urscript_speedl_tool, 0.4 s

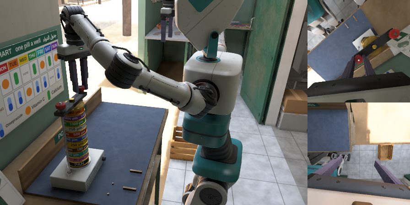R 86 317 1553, 0 100 0, 33 0 94, 128. L -262 382 918, 0 100 0, -63 0 -78, 30. Base. Camera 1596, 1 43 90, 100 -3 0

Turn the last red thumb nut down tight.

speedl(in_tool([0.000, 0.000, 0.000, 0.00, 0.00, 0.00]), a=5) # right
rq_move(0) # right
speedl(in_tool([-0.002, 0.000, 0.001, 0.00, 0.00, -0.30]), a=5) # left
rq_move(171) # left
set_base([0.000, 0.000, 0.000])
